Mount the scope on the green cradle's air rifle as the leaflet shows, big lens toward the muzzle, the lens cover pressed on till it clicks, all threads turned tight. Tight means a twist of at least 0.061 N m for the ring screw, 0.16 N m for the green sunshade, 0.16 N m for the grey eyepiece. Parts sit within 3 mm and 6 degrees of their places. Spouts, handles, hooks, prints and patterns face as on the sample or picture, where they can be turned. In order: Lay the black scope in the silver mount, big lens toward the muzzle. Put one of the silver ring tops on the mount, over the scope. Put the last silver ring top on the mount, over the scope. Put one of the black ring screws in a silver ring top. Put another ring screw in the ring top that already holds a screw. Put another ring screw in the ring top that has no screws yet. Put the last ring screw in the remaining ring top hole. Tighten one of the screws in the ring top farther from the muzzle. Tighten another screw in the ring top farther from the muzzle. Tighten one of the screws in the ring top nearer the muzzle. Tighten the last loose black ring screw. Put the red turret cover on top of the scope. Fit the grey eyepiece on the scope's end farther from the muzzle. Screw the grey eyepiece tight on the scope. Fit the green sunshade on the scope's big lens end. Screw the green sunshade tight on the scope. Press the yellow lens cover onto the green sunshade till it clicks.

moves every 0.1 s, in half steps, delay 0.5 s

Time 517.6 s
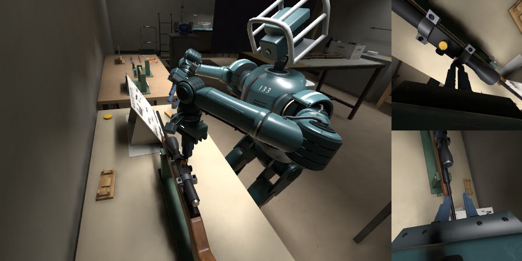C533 R485585423469569434424441473030e494576528 L502602365500600500445500584007e565556325

L499502504500404500500
L497500505500398500500
L497500505502398500500e497484507
L497500505502412500488
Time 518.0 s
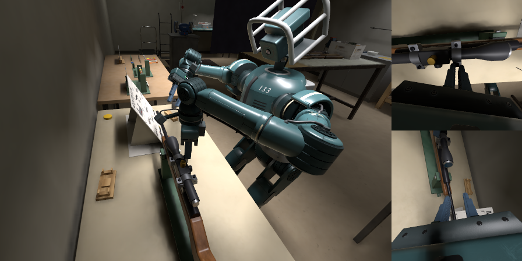C533 R485585423469569434424441473030e494576528 L502602364499600500493500600014e565557324

L500500502500484500500
L501500496498562500500
L501500494498596500500
L501500494500602500500
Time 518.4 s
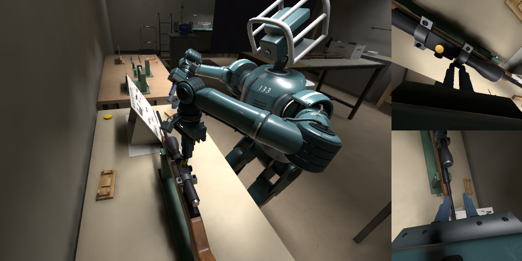C533 R485585423469569434424441473030e494576528 L502602365500600500427500568012e565555325

L501500494500604500500
L499500494500588500510
L498500498500516500506e502496500
L499500504500438502500
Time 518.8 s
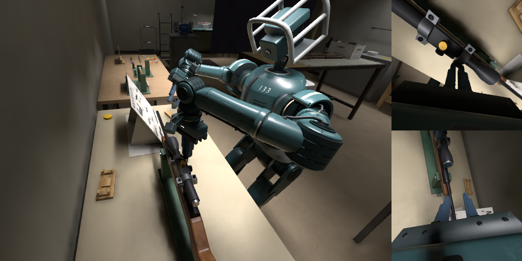C533 R485585423469569434424441473030e494576528 L502602365500600499446501584006e565556325

L501500504500404500500
L499500504500398500500
L495500507500398500500
L497500505500412500488
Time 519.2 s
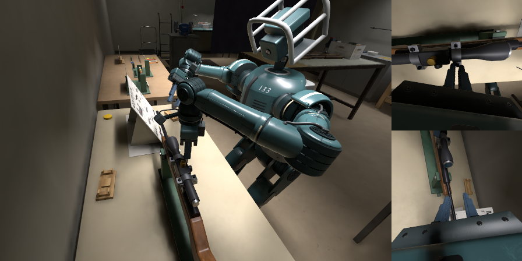C533 R485585423469569434424441473030e494576528 L502602364500600500494500600015e565557325

L500500500500484500500e500494502
L501502496500560500500
L501502494500596500500
L501502494500604500500
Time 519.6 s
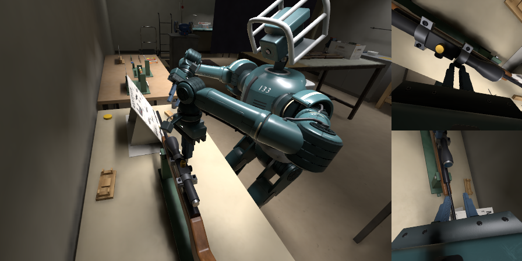C533 R485585423470569434424441473030e494576528 L502602366500600499427500568012e565556325

L499502494500604500500
L499502494498590500510e502504498
L498502498500518502506
L499500504500440502500
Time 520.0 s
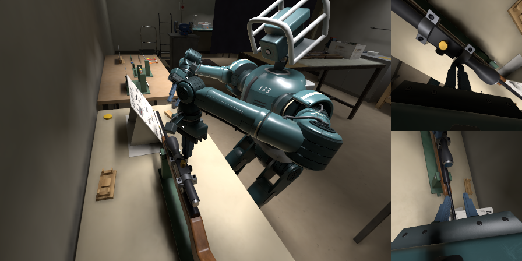C533 R485585423469569434424441473030e494576528 L502602365500600499445501584006e565556325

L499500504500406500500
L497500505502400500500
L497500505502398500500e501486504
L497500505500412500488
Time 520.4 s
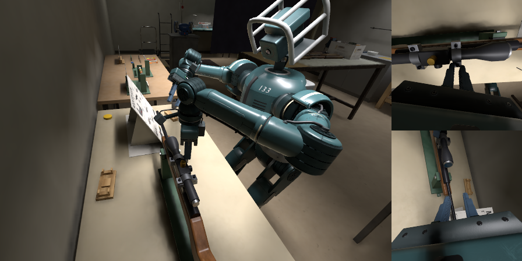C533 R485585423469569434424441473030e494576528 L502602365500600500493500600015e565557325

L498500500500484500500
L501500496500560500500
L501500494500596500500
L501500494498596500500
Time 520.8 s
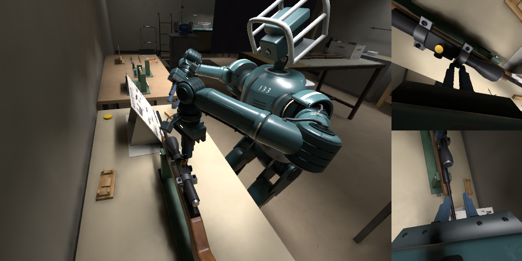C533 R485585423469569434424441473030e494576528 L502602365500600500427500568012e565555325

L499500496498562502500
hold
hold
L498500500500502500500
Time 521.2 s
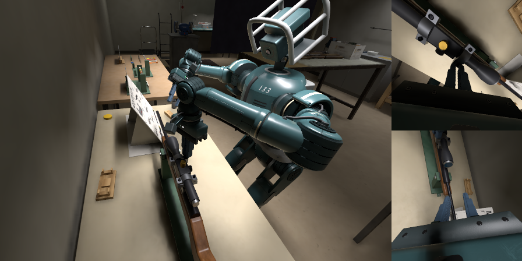C533 R485585423469569434424441473030e494576528 L502602365501600500446501584007e565556325

hold
L498500500500508500500
L497500496500544500500
L499500496500568500510
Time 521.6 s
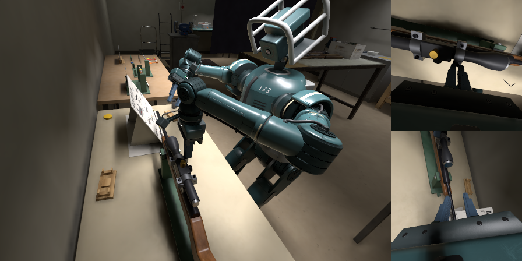C533 R485585423469569434424441473030e494576528 L502602365500600499469501595006e565557325

L498502498500514502506e504494499
L497502505500442502500
L499500506502406500500
L499500506502400500500
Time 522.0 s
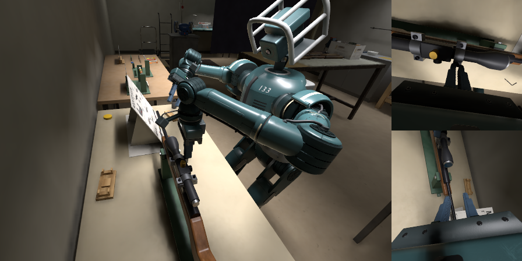C533 R485585423469569434424441473030e494576528 L503602365500600499483501599006e565557325

L497500505500398500500
L497500505500412500488
L498500500500484500500
L501500496500562500500
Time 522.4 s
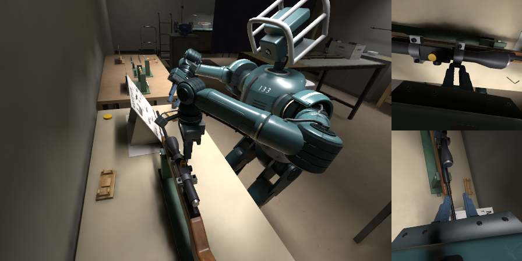C533 R485585423469569434424441473030e494576528 L502602365500600500459500591012e565556325

L501500494500596500500
L501500494500602500500e505506495
L499500492500604502500
L497500494498590502510
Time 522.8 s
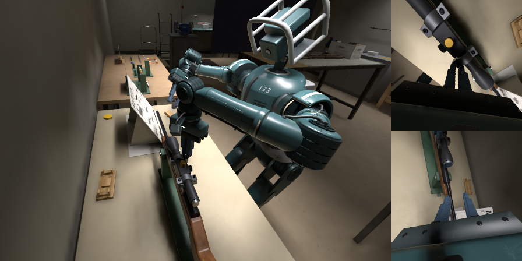C533 R485585423469569434424441473030e494576528 L502602366500600499420501560007e565555326

L498500498498518502506
L499502504500442500500
L499502504500406500500
L497500505500400500500e501484504
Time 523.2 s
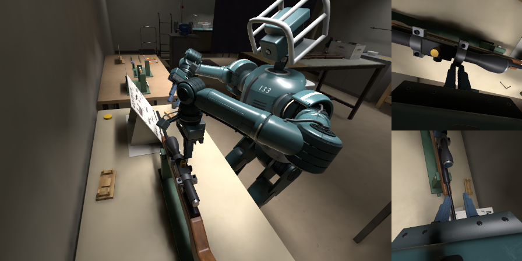C533 R485585423469569434424441473030e494576528 L503602365500600500482500598007e565557325

L497498505502400500500
L497498505502414500487
L500500500500484500500
L501502496498560500500
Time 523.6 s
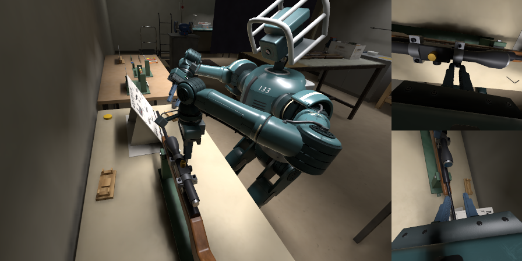C533 R485585423469569434424441473030e494576528 L502603365500600499459501591013e565557325

L503502493500594500500
L501502494500600500500
L501502494498602500500e505506495
L499502494498588500510
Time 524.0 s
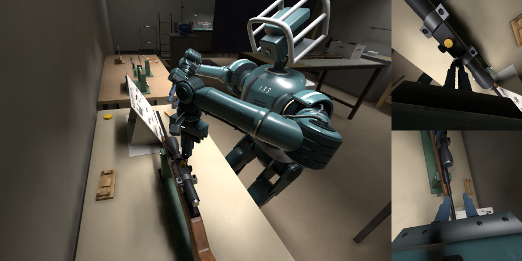C533 R485585423469569434424441473030e494576528 L502602366500600500420500561007e565555326

L498502498500516500506
L499502504502440500500
L499500506500404500500
L497498507500398500500
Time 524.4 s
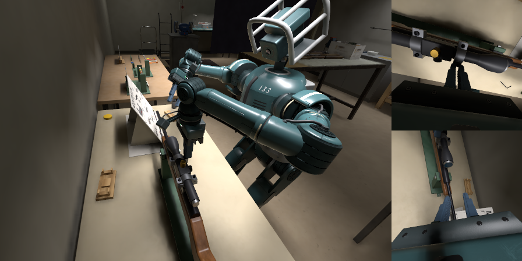C533 R485585423469569434424441473030e494576528 L503602365500600499483501599006e565557325

L497498505500400502500e501486504
L496500503500414500488
L500500502500484500500
L501502496500560500500
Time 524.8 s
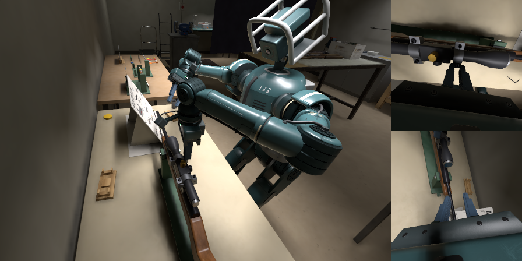C533 R485585423469569434424441473030e494576528 L502603365500600499459501591012e565557325

L501502494500594500500
L501502494500600500500
L501502494500602500500e502504498
L499502494498588500510
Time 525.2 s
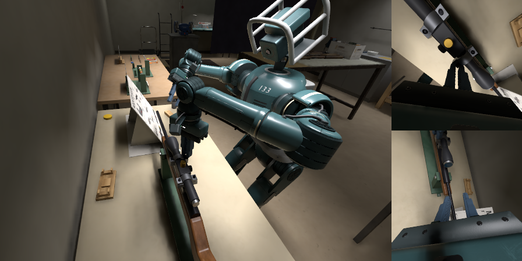C533 R485585423469569434424441473030e494576528 L502602366500600499421501561007e565555326

L498502498500516500506
L499502504500440500500
L499500506500406500500
L497498507500398500500
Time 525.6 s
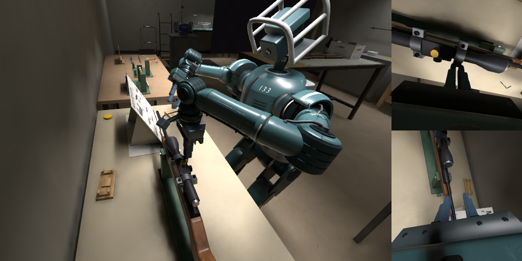C533 R485585423469569434424441473030e494576528 L503602365500600500483500599006e565557325

L497500505500400502500
L497500505500414502488e501486504
L500500500500484500500
L501500496500560500500
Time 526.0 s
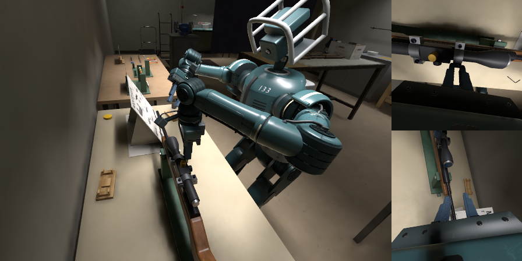C533 R485585423469569434424441473030e494576528 L502603365500600499459501591012e565557325

L501500494500594500500
L501500494500602500500
L499500494500602500500
L497500494498588500510
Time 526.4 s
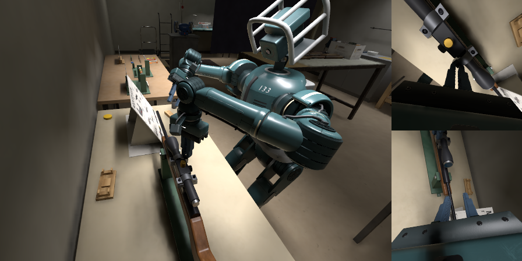C533 R485585423469569434424441473030e494576528 L502602366500600499421501561007e565555326

L498500498498518502505e502496500
L499502504500442502500
L499500504502406500500
L497500505502400500500
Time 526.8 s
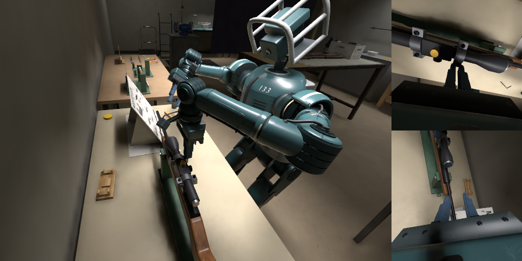C533 R485585423469569434424441473030e494576528 L503602365500600500482500598007e565558325

L497500505500400500500
L497500505500414500488e501486504
L498500500500486500500
L501500496500560500500
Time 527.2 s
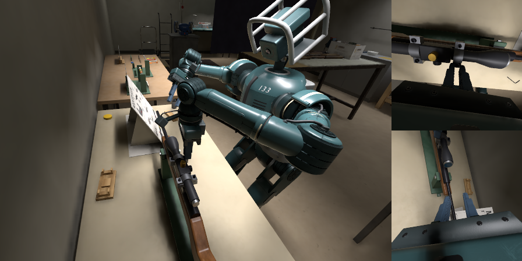C533 R485585423469569434424441473030e494576528 L502603365500600500459500591012e565557325

L501500494500594500500
L501500494498602500500
L499500494498602502500
L499500494500588502510
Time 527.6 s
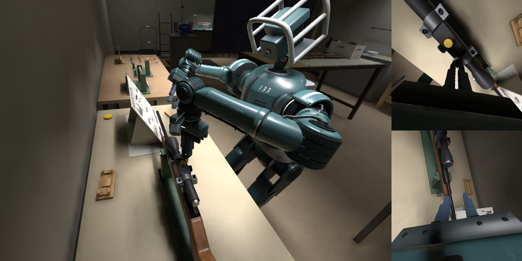C533 R485585423469569434424441473030e494576528 L502602366500600499421501562007e565555326

L498500498500518500505e502498500
L497500505500442500500
L497500507500408500500
L499500504500402500500
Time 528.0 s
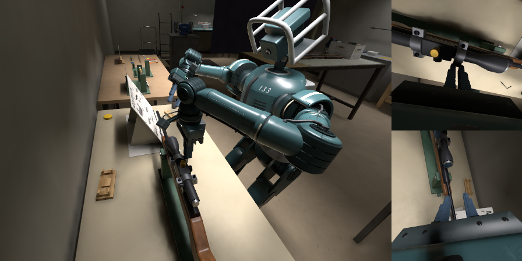C533 R485585423469569434424441473030e494576528 L503602365500600499482501598007e565558325

L497500505500400502500
L497500505500414502488e499488504
L500500500500486500500
L501502496500560500500
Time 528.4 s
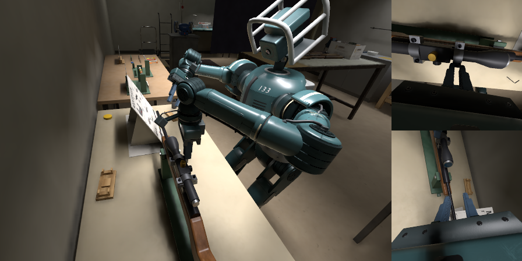C533 R485585423469569434424441473030e494576528 L502602365500600499459501591012e565557325

L501502494500592500500
L501502494500594500500
L499502496500560500500
L498502498500522500500
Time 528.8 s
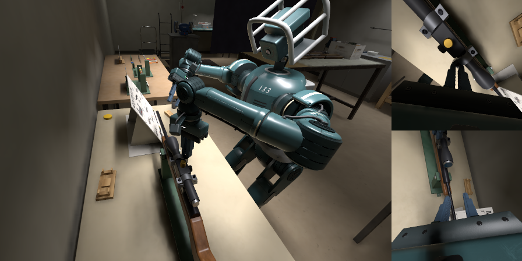C533 R485585423469569434424441473030e494576528 L502602366500600499421501562007e565555326

hold
hold
L497502496498542500500e502498500
L497502496498572500510
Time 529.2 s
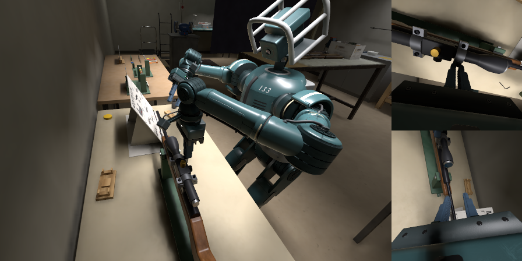C533 R485585423469569434424441473030e494576528 L503602365500600500469500595006e565557325

L498502498500516502506
L496502503502442502500
L499500506500408500500
L499498506500400500500
